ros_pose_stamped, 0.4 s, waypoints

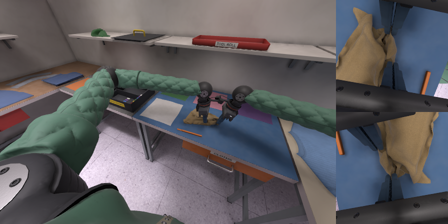R 704 -53 801, -2 24 -97, 100 9 0, 2. L 683 25 798, 1 -24 -97, -100 -3 0, 2. Base. Camera 141 34 1295, 69 31 -66, 41 -91 0
right_pose: {position: {x: 0.7041, y: -0.0532, z: 0.8013}, orientation: {x: -0.671, y: -0.732, z: -0.083, w: 0.091}}
right_gripper: {position: 0.0023}
left_pose: {position: {x: 0.6827, y: 0.0252, z: 0.7983}, orientation: {x: 0.712, y: -0.691, z: 0.088, w: 0.085}}
left_gripper: {position: 0.0017}
base: {forward: 0.0000, left: 0.0000, turn_left: 0.000}

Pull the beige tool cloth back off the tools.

right_pose: {position: {x: 0.6818, y: -0.0603, z: 0.8068}, orientation: {x: -0.671, y: -0.732, z: -0.082, w: 0.092}}
right_gripper: {position: 0.0000}
left_pose: {position: {x: 0.6827, y: 0.0252, z: 0.7978}, orientation: {x: 0.712, y: -0.691, z: 0.088, w: 0.085}}
left_gripper: {position: 0.0000}
